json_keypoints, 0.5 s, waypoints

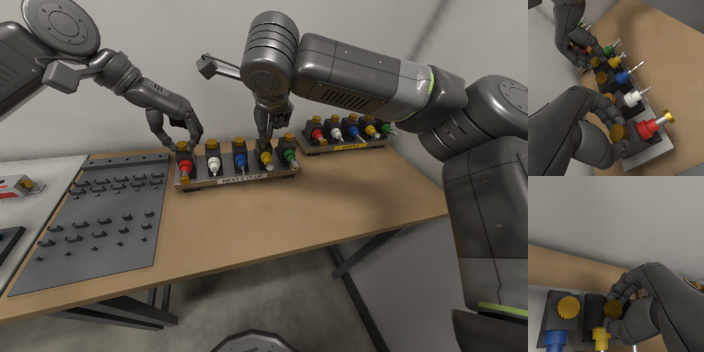R 579 -134 106, 0 0 -100, 89 -45 0, 19, tips 13 30 124, 24 64 125, 6 63 125, -10 41 58, -21 40 52. L 579 62 106, 0 1 -100, -2 100 1, 18, tips 16 -30 124, 24 -63 125, 6 -64 124, -9 -41 57, -21 -40 52. Base. Head -15 31. Camera 219 -23 360, 66 -22 -72, -24 -97 7
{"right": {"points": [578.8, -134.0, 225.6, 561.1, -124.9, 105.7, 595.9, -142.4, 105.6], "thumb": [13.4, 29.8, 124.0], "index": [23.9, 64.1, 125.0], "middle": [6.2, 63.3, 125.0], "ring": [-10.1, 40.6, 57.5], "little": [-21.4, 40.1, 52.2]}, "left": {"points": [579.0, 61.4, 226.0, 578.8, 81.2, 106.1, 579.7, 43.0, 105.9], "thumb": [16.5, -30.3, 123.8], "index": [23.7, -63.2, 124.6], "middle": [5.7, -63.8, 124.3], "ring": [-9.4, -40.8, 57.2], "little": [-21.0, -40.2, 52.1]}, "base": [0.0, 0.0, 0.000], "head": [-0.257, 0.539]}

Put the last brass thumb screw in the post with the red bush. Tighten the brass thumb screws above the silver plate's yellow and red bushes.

{"right": {"points": [580.2, -133.1, 225.7, 557.5, -135.0, 105.8, 602.1, -131.0, 105.6], "thumb": [13.8, 26.7, 124.0], "index": [24.1, 67.1, 125.0], "middle": [6.2, 67.2, 124.8], "ring": [-9.0, 39.4, 58.6], "little": [-21.4, 39.0, 53.3]}, "left": {"points": [578.7, 61.7, 226.2, 567.1, 81.0, 106.2, 591.8, 43.1, 106.3], "thumb": [16.5, -26.9, 123.9], "index": [23.7, -66.1, 124.8], "middle": [5.7, -66.5, 124.1], "ring": [-9.5, -40.5, 57.6], "little": [-20.6, -40.2, 52.3]}, "base": [0.0, 0.1, 0.000]}
